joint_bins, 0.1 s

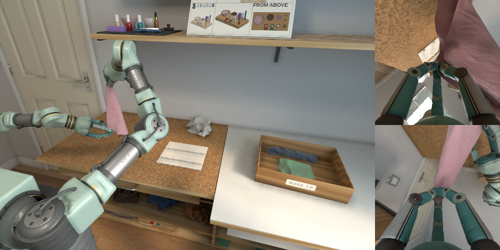R joints 99 18 -40 76 -134 111 60, 609 -30 400, 45 65 -62, -80 60 4, 0, tips 0 -6 149, 6 3 148, -9 7 149. L joints 90 39 -83 117 -138 51 95, 568 -3 169, 57 -68 -47, 82 43 37, 1, tips 0 7 148, 8 -5 148, -7 -5 149. Torso joints 222. Base. Camera -164 -583 666, 85 22 -47, 26 -97 1

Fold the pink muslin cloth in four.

128 128 128 128 128 128 128 14 128 128 128 128 128 128 128 128 128 128 128 128 128 128 128 128 12 128 128 128 128 128 128 128 128 128 128 128 128 128
